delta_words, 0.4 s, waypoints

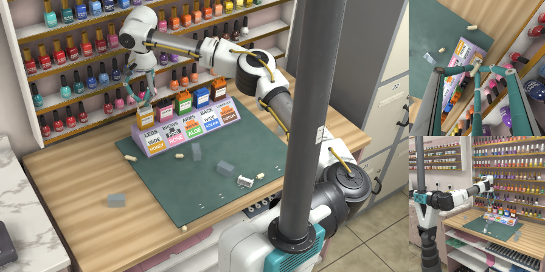R -158 1022 1254, -2 100 2, -55 -3 83, 11, tips 0 -15 199, 8 7 198, -8 7 197. Base. Camera 1192, 2 68 73, 100 -4 0

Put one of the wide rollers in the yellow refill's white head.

R down 15 away 1 tipaway 0 close 11t500508498i497495499m503493498 B500500500
